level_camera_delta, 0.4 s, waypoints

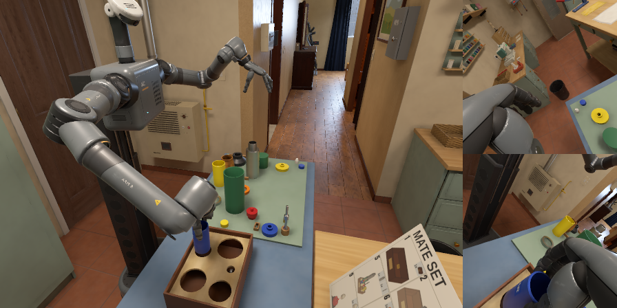R -109 516 544, -1 100 2, -7 -2 100, 40, tips 17 17 124, 26 74 125, 6 74 124, -14 43 56. L 115 287 1219, 0 100 0, -99 0 11, 96, tips 17 13 122, 29 -106 123, 6 -107 125, -18 -107 121. Base. Camera 663, -2 46 89, 100 4 0

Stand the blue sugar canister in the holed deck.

R500530501499500500485t502519496i499490498m500491497r500500500 L500500500 B500500500
